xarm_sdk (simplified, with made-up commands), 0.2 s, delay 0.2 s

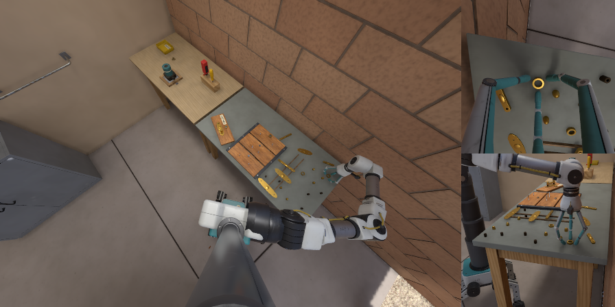R 430 -645 12, 0 0 -100, -56 83 0, 40, tips 0 -26 199, 23 13 199, -23 13 199. Base. Camera 31 -1 1123, 35 8 -93, 21 -98 -1
arm.set_servo_cartesian([429.5, -645.1, 11.6, 179.9, -0.1, -145.6])
arm.set_gripper_position(192)
arm.move_thumb(0.0, -26.1, 199.2)
arm.move_index(22.5, 13.3, 199.4)
arm.move_middle(-22.8, 13.0, 199.3)
base.move(0.0, 0.0, 0.0)

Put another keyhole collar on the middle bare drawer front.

arm.set_servo_cartesian([429.3, -645.3, 10.2, 179.9, -0.1, -145.7])
arm.set_gripper_position(146)
arm.move_thumb(0.0, -21.1, 199.2)
arm.move_index(18.5, 10.4, 199.4)
arm.move_middle(-18.8, 11.0, 199.3)
